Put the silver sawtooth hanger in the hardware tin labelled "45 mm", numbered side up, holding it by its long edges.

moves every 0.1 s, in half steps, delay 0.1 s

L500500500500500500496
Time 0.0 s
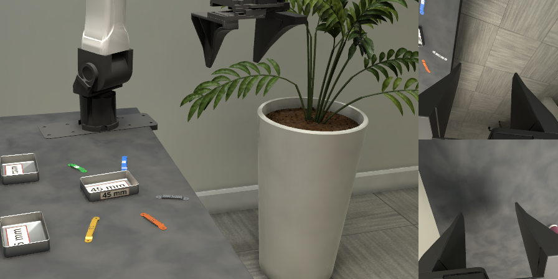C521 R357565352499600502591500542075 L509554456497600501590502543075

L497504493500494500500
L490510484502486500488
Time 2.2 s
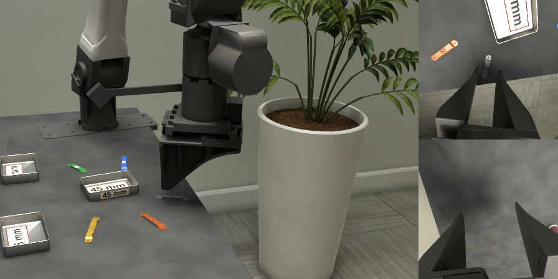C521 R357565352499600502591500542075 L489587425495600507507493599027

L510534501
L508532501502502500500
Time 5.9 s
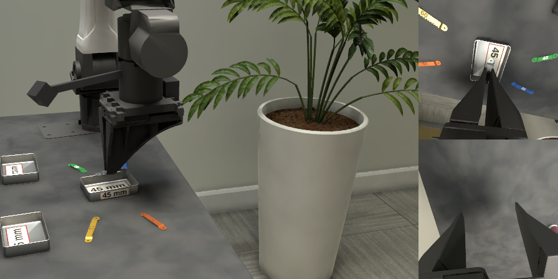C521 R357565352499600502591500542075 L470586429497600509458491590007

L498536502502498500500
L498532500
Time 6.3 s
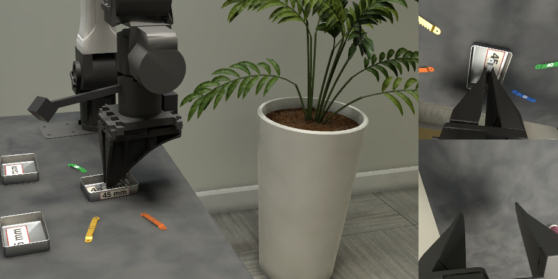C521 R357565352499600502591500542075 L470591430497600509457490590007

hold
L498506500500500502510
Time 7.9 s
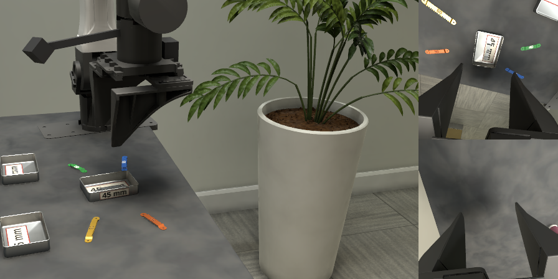C521 R357565352499600502591500542075 L470572430496599509457490590071

L498476500
hold
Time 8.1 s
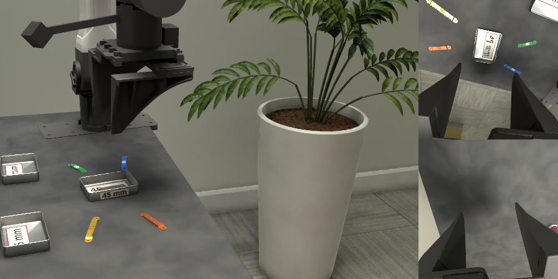C521 R357565352499600502591500542075 L470567430496599510457490590075

hold
hold
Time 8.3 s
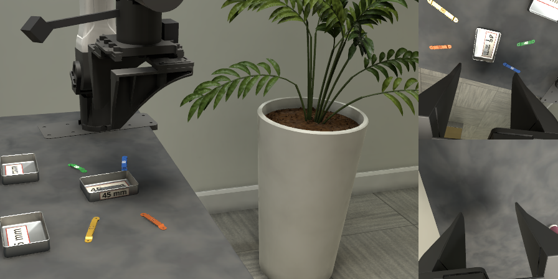C521 R357565352499600502591500542075 L469566430496599510457489590075

hold
hold
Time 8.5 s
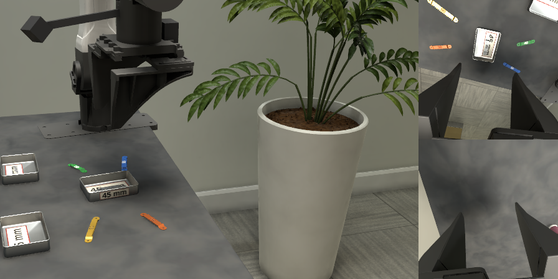C521 R357565352499600502591500542075 L469566430496599510457489590075

hold
hold
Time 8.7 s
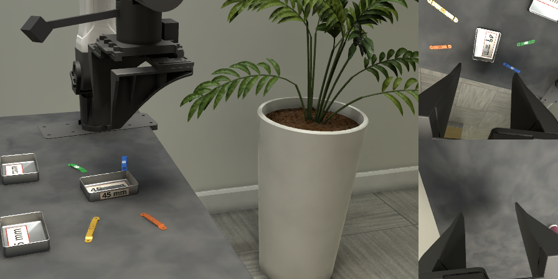C521 R357565352499600502591500542075 L469566430496599510457490590075

hold
hold
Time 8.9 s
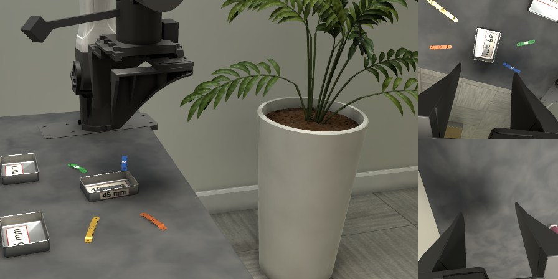C521 R357565352499600502591500542075 L469566430496599510457490590075

hold
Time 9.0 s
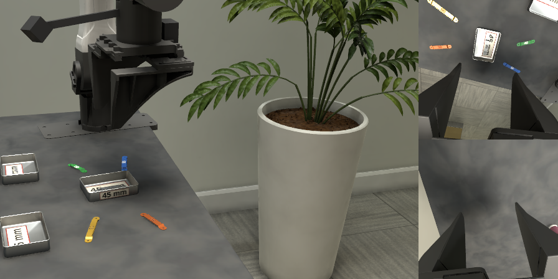C521 R357565352499600502591500542075 L469566430496599510457490590075

hold
hold
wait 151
done
